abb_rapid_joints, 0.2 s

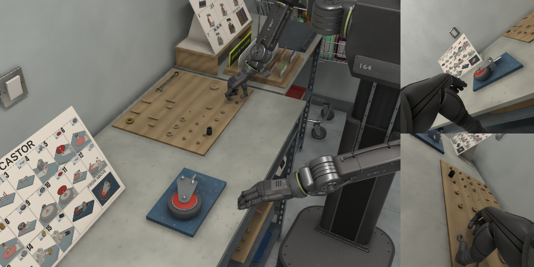R joints 82 146 -147 116 -35 -13 112, 42 -514 27, 0 0 -100, 78 -63 -1, 18, tips 14 18 91, 14 60 92, 5 36 62, -9 34 55, -18 33 50. L joints 74 1 -102 55 104 -18 -24, 588 -168 117, 12 -26 -96, -41 87 -29, 81, tips 13 10 103, 18 -89 104, 3 -90 105, -11 -90 102, -24 -88 86. Torso joints 835. Base. Camera 1316 101 938, -68 -41 -61, -52 85 0
T_ROB_R: MoveAbsJ [82.0,146.3,-146.7,116.4,-34.6,-13.1,112.2], vmax, fine, tool0;
T_ROB_R: g_MoveTo 17.6;
T_ROB_R: Set_thumb [14.1,18.1,90.7];
T_ROB_R: Set_index [14.1,60.3,91.7];
T_ROB_R: Set_middle [5.4,36.5,62.5];
T_ROB_R: Set_ring [-8.5,33.6,55.3];
T_ROB_R: Set_little [-18.0,32.8,50.2];
T_ROB_L: MoveAbsJ [74.4,0.6,-102.5,55.0,104.4,-18.2,-24.0], vmax, fine, tool0;
T_ROB_L: g_MoveTo 80.6;
T_ROB_L: Set_thumb [12.6,10.4,103.3];
T_ROB_L: Set_index [17.7,-89.1,104.2];
T_ROB_L: Set_middle [3.3,-89.6,105.2];
T_ROB_L: Set_ring [-10.5,-90.1,102.1];
T_ROB_L: Set_little [-23.7,-87.9,85.7];
Set_torso [834.6];
Set_base [0.0,0.0,0.0];

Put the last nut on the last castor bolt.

T_ROB_R: MoveAbsJ [83.1,146.7,-146.7,115.9,-31.6,-12.6,108.6], vmax, fine, tool0;
T_ROB_R: g_MoveTo 17.1;
T_ROB_R: Set_thumb [14.2,17.1,90.6];
T_ROB_R: Set_index [14.5,57.9,91.4];
T_ROB_R: Set_middle [5.4,36.4,62.1];
T_ROB_R: Set_ring [-8.6,33.5,55.3];
T_ROB_R: Set_little [-17.7,33.1,49.6];
T_ROB_L: MoveAbsJ [74.3,0.5,-102.3,54.9,104.5,-18.2,-24.3], vmax, fine, tool0;
